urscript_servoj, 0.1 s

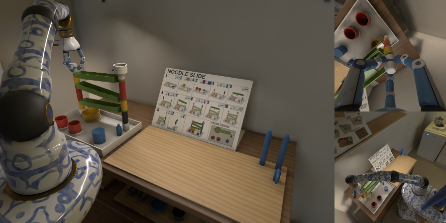R joints -43 54 -1 39 -1 81 24, 534 435 272, 9 5 -99, 94 32 10, 21, tips 0 -19 145, 16 9 146, -17 9 146. Torso joints 572. Base. Camera -151 -484 554, 78 45 -44, 50 -87 0
servoj([-0.7546, 0.9349, -0.0105, 0.6868, -0.0139, 1.4170, 0.4191])
rq_move(217)
set_thumb([0.000, -0.019, 0.145])
set_index([0.016, 0.009, 0.146])
set_middle([-0.017, 0.009, 0.146])
set_torso([0.572])
set_base([0.000, 0.000, 0.0000])

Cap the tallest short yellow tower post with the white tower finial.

servoj([-0.7548, 0.9357, -0.0105, 0.6914, -0.0139, 1.4117, 0.4194])
rq_move(244)
set_thumb([0.000, -0.005, 0.139])
set_index([-0.003, -0.001, 0.135])
set_middle([0.002, -0.001, 0.135])
set_base([0.000, 0.000, -0.0001])
